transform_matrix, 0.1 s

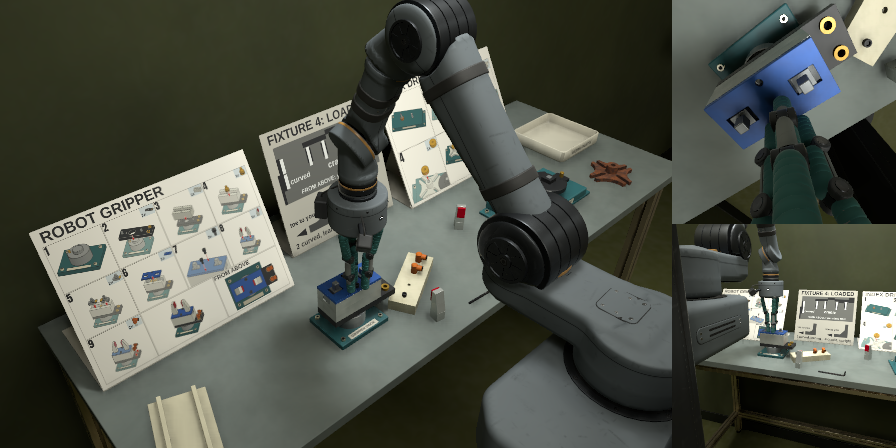R 536 11 120, 0 -1 -100, 13 -99 1, 16. Base. Camera -95 592 884, 61 -52 -59, -65 -76 -1
matrix: 0.991 0.133 0.004 0.536 0.133 -0.991 -0.006 0.011 0.003 0.007 -1.000 0.120; gripper: 0.016
base: 0.000 0.000 0.000

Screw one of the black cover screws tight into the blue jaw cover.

matrix: 0.818 0.575 0.007 0.536 0.575 -0.818 -0.004 0.011 0.003 0.007 -1.000 0.120
